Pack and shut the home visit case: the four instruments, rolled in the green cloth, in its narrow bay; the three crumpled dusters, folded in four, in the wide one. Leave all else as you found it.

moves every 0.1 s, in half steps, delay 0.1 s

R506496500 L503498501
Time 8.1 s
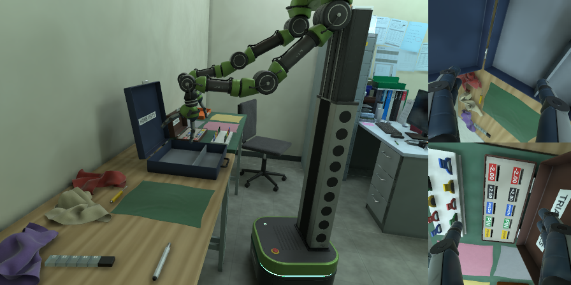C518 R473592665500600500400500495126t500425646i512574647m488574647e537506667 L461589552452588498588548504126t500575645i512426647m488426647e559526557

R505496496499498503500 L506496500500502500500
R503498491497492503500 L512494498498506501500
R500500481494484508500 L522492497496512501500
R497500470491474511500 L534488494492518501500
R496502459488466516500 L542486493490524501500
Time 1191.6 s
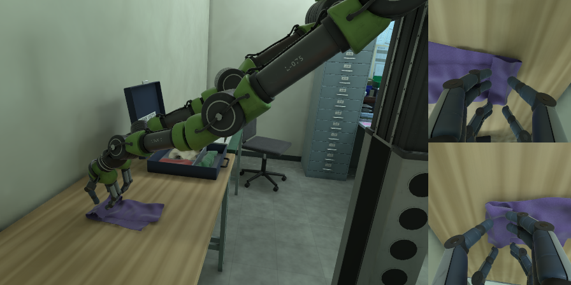C518 R416619466484598492598514485020t500481645i512518646m488519646e516522477 L413619445487598513402485514026t500522646i512479647m488479647e511531405

R527466492 L517466486501500504500
R532464488501500502500 L522464476503496501500
R542466480504500499500 L526460462504492501500
R550468474505502494500 L531460452506490498500
R559474467504502492500 L534462443507486496500
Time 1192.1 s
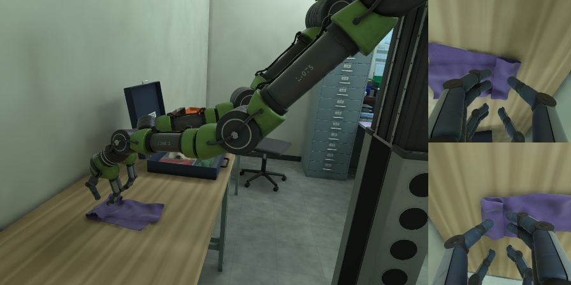C518 R422613464483598493598516485020t500481645i512518646m488519646e530537477 L417613441485598513402483512026t500522646i512479647m488479647e520540400

R562478464503502491500 L539464437507486496500
R564486463505502490500 L541468437507486496500
R564494463505500490500 L543474438503486497500
R564506465505500490500 L544482442499488498500
R563514467503500491500 L546488446497488499500
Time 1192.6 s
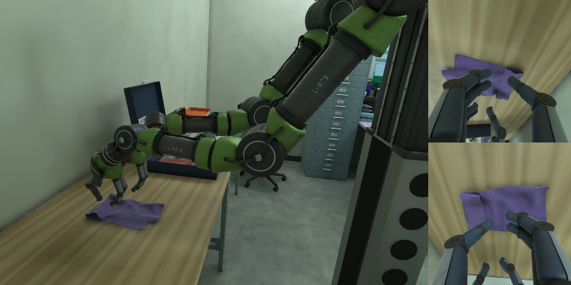C518 R434610456489599497598510484020t500481645i512518646m488519646e541545475 L424606429486598516401485502026t500522646i512479647m488479647e531549393

R562518470503500491500 L546492446496490499500
R562520470501500491500 L548494445496490499500
R561522468501500491500 L548494447494490500500
R561522468501500491500 L548494447494490500500
R558520471504500492500 L543494451494490500500
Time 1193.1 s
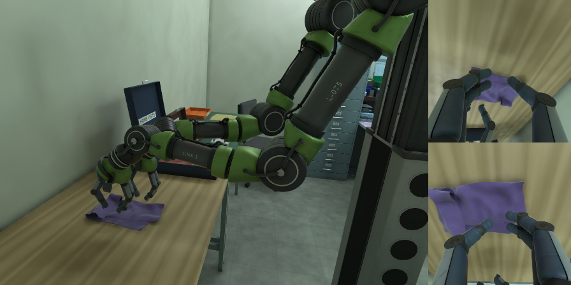C518 R446614450496600498599504485020t500481645i512518646m488519646e548549473 L433605418485598512401485495026t500522646i512479647m488479647e541555388

R551518475502500493500 L539494456496492499500
R540514481503500495500 L530496468497494499500
R527510487501500496500 L522496476497496499500
R517506493
R508502498
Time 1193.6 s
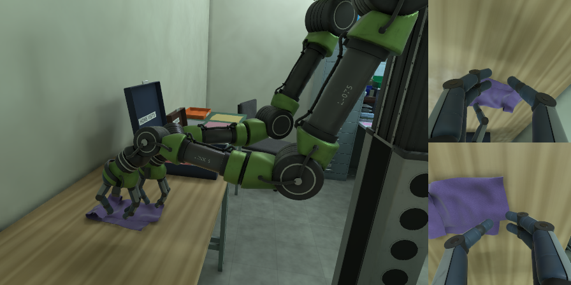C518 R455617446500600500599500485020t500481645i512518646m488519646e553552472 L440604410485598509401486491026t500522646i512479647m488479647e549557385

L504500499
hold
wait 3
L501500502
L499500504
hold
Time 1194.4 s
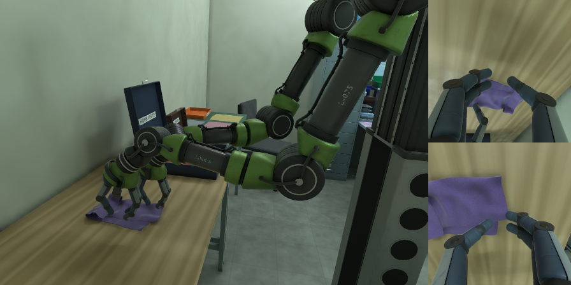C518 R455618445500600500599500485020t500481645i512518646m488519646e554552472 L440605410485598509401486491026t500522646i512479647m488479647e549558384

L501500502
hold
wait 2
R502502499t500501500
R502506499t500504498i500497499m500497499
R503514497499500498500t500501500i500499500m500499500
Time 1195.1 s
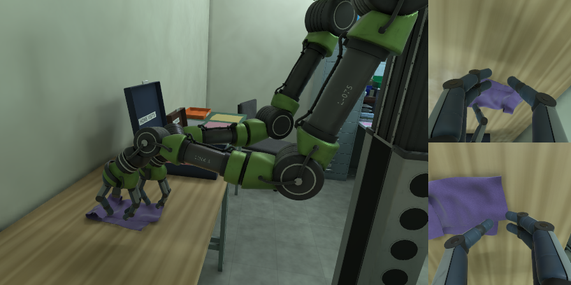C518 R455618445500600500599500485020t500481645i512518646m488519646e554552472 L440605410485598509401486491026t500522646i512479647m488479647e549558384

R503520495t500505498i500496499m500496499
R504526492499498496500t500507497i500494498m500494498
R505528494t500498501i500501501m500501501
R503528495499498498500
R503528497499498498500
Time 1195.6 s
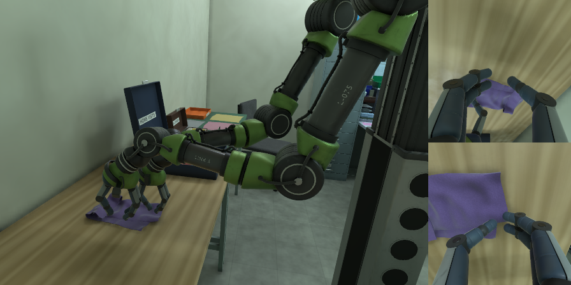C518 R456623444502600500599498485012t500486644i512514646m488515645e552551471 L440605410485598509401486491026t500522646i512479647m488479647e549558384

R502524499
R502518499
R503512501
R502508499
R503504501
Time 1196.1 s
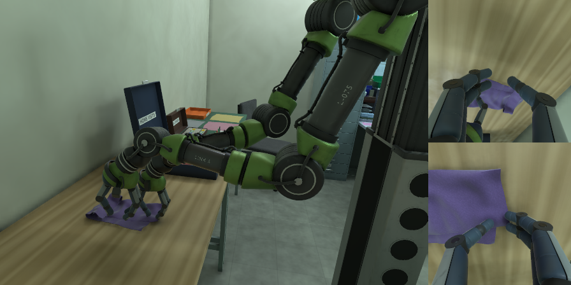C518 R456627444503600499599497486019t500481645i512517647m488518647e551550471 L440605410485598509401486491026t500522646i512479647m488479647e549558384

hold
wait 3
R502500499
R502502499
R502504499
R503506501
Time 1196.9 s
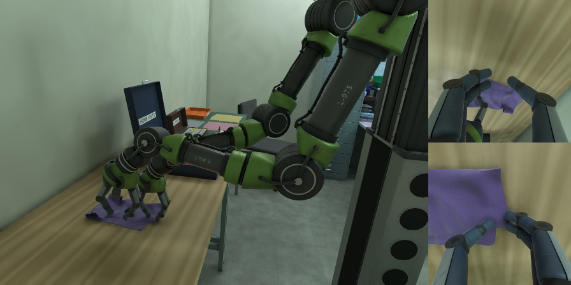C518 R456628444503600499599497486019t500481645i512517647m488518647e550550471 L440605410485598509401486491026t500522646i512479647m488479647e549558384

R503506501
R503506501
R503506501
R503506501
R503508501
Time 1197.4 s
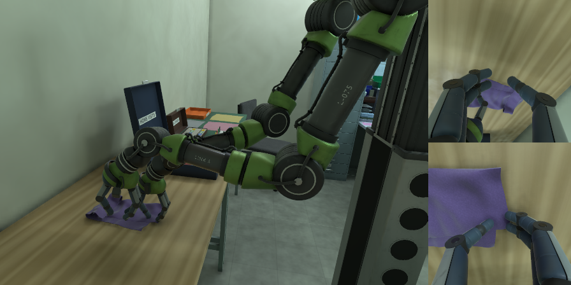C518 R456629444503600499599497486019t500482645i512517647m488518647e550550471 L440605410485598509401486491026t500522646i512479647m488479647e549558384

hold
hold
R504504501
Rt500498501
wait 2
Rt500503501i500494500m500495500
R503506501
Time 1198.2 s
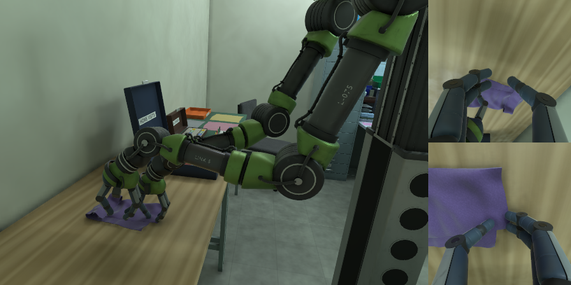C518 R455629444502600499599498486018t500483645i512517647m488518647e550550471 L440605410485598509401486491026t500522646i512479647m488479647e549557384

Rt500504501m500495500
R504506501t500505500i500494500m500494500
Rt500505500i500494500m500495500
Rt500505500i500494500m500494500
Rt500501500i500493499m500493499
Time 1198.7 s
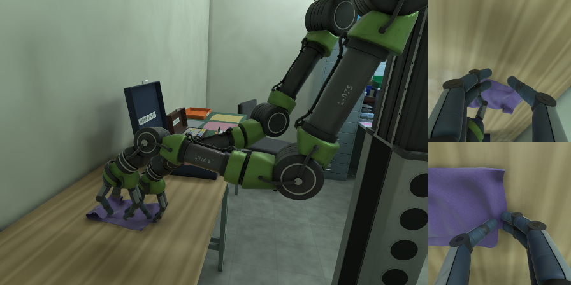C518 R455629444502600499599498486006t500488646i512509647m488512647e549549470 L440605410485598509401486491026t500522646i512479647m488479647e549557384

R507506502t500499500i500493499m500493499
Ri500494500m500492499
Ri500495500
Rm500492499
Rt500507497i500494497m500492496
Rt500519491i500486492m500484491
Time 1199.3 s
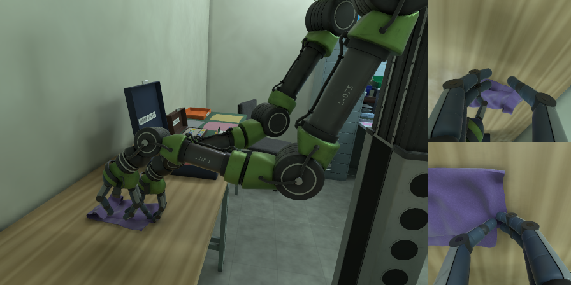C518 R455629444502600499599498486001t500486646i512502648m488507648e549549470 L440605410485598509401486491026t500522646i512479647m488479647e549557384

R503504501t500529484i500478487m500476486
Rt500527484i500479487m500478487
R501500502t500523486m500482490
R501502502m500483490
R499504503
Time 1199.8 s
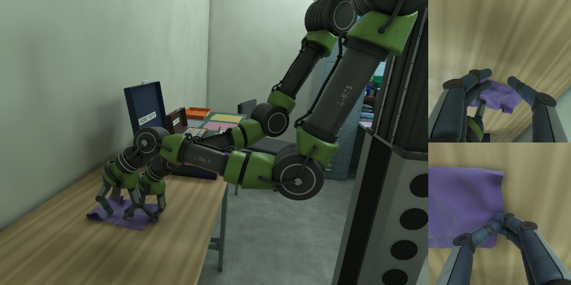C518 R455630444503600499599497486000t500497642i512497645m488498644e549549470 L439605410485598509401486491026t500522646i512479647m488479647e549558384

R496504501
R496504501
R494504502
hold
R497504503
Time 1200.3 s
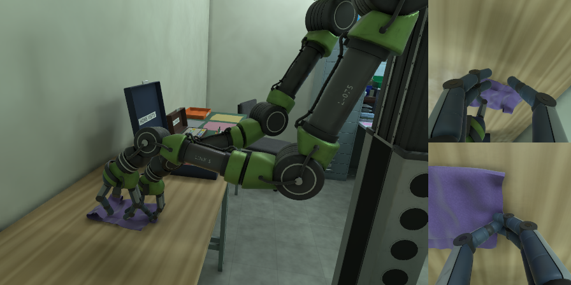C518 R454630444503600499599497486000t500497641i512497644m488498644e548548470 L440605410485598509401486491026t500522646i512479647m488479647e549557384

R499504503
R499504503
hold
hold
hold
hold
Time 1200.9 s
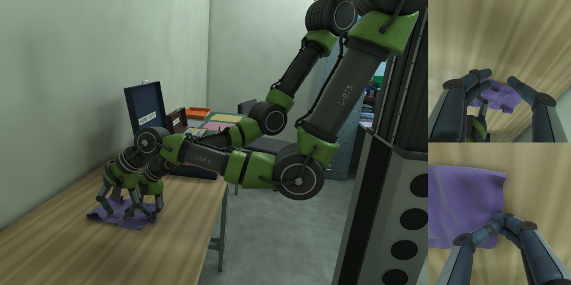C518 R453630444503600499599497486000t500497641i512496644m488498644e547548470 L440605410485598509401486491026t500522646i512479647m488479647e549557384

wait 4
R503502501
hold
R503504501
hold
hold
R503498501
R504498501
R504494501
R505488503
R505480503501500502500
R505474503
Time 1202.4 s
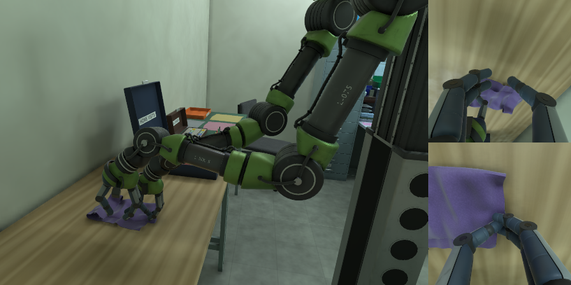C518 R454629444503600499599497486000t500497641i512496644m488498644e548548470 L439605410485598509401486491026t500522646i512479647m488479647e549558384

R506472500
R506472500501500502500m500483490
R504474501
R505476503501500502500i500485489
R503482501
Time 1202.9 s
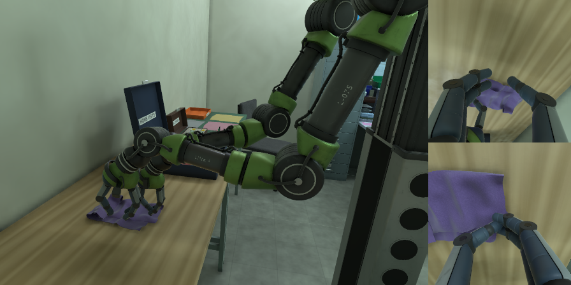C518 R454624444502600500599498486000t500497641i512496644m488498644e550550471 L440605410485598509401486491026t500522646i512479647m488479647e549558384

R503486501501502502500
Rt500518489i500486491m500485491
Rt500512493i500491494m500490494
Rt500506496i500496497m500495497
Rt500500499i500501500m500499500
Rt500494502i500505502m500504502
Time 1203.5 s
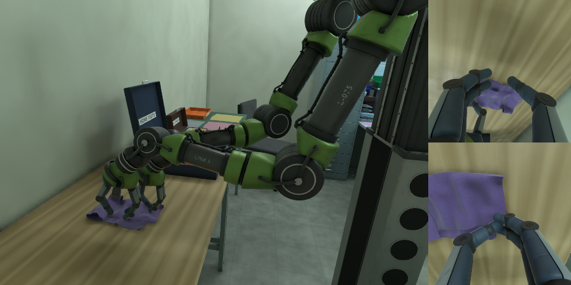C518 R454622444501600500599499485000t500497641i512498644m488499644e552551471 L440605410485598509401486491026t500522646i512479647m488479647e549558384

Rt500493503m500504502
R503498503t500493503i500506502m500506502 L503500503t500505500i500496500m500495500
R505496509t500487503i500515503m500514503 L503502510499502498500
R508492518t500482502i500521502m500522502 L504508518499504496500
R513488527499502503500t500483501i500522501m500522501 L503514530498508492500
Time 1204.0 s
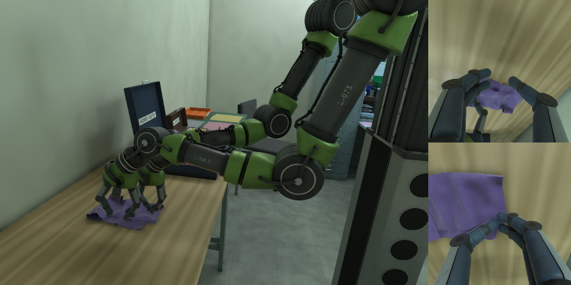C518 R454622445501600500599499485000t500489644i512505646m488506647e552551471 L440605410485599509401486491031t500525646i512476647m488476647e549557385

R517484539499502504500m500515499 L503522543497512490500
R520482548497504505500t500495500i500508499 L505528555496516489500
R521480554497504505500t500499500 L504530560496518487500
R522478556497504505500m500501500 L505532561494518487500
R522478556497504505500 L504532560494518487500
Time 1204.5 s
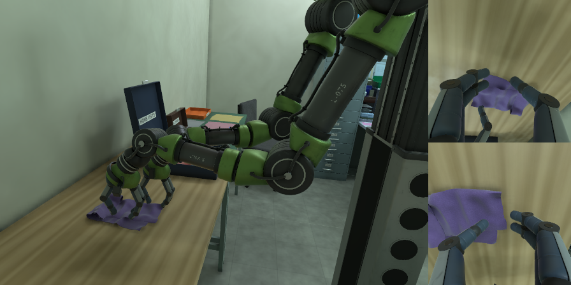C518 R457619452498600499599502483037t500472645i512526647m488526647e558554476 L440610419493599507400493499035t500527646i512475647m488474647e544556388

R523480558499506504500i500499500m500499500 L506532553494516489500
R522480556499506504500t500501500 L506532546493512492500
R521482558501506504500 L506530538494508494500
R521484558503506503500 L506530532494506495500
R519484559503508503500 L507528527495506497500
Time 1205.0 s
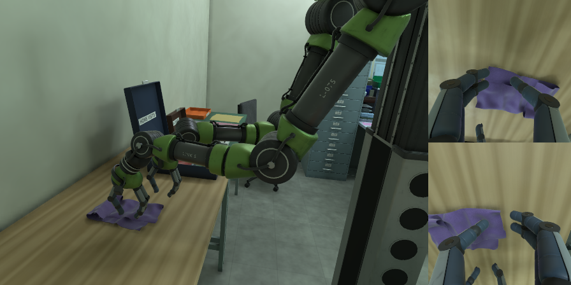C518 R461615464495600498598505480036t500473645i512526647m488526647e566557480 L441617429501600503400501510035t500527646i512475647m488474647e538553393

R519486559503508501500 L507528523496504499500
R517486560503508501500 L505526517496504499500
R519486559503508501500 L504524511
R519486559505508503500 L502524508
R518486555 L503522503
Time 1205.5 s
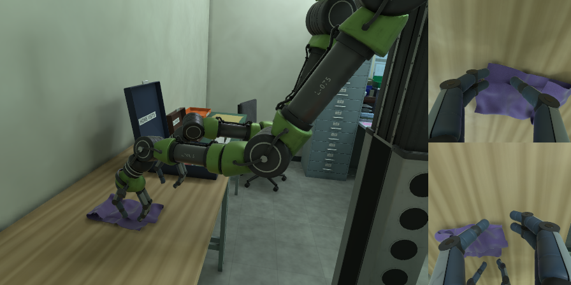C518 R464613476493600500597506475035t500473645i512526647m488526647e571559483 L442623433503600500401503513035t500527646i512475647m488474647e535551396

R516488551504506501500 L503520501
R513490542503506501500 L502516499
R510492532 L502510499
R506496519 L502506499
hold
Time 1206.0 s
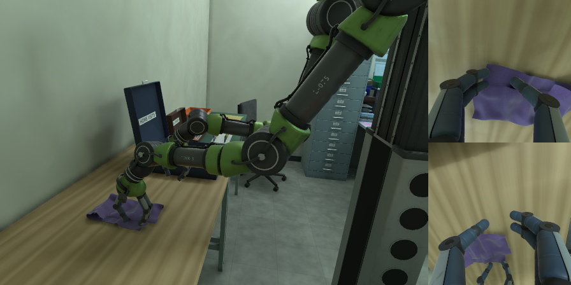C518 R467611486492600502595508471035t500473645i512526647m488526647e575560485 L442627434503600499401503513035t500527646i512475647m488474647e534550396

R503498503
hold
hold
R502498499
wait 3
R499498498
hold
hold
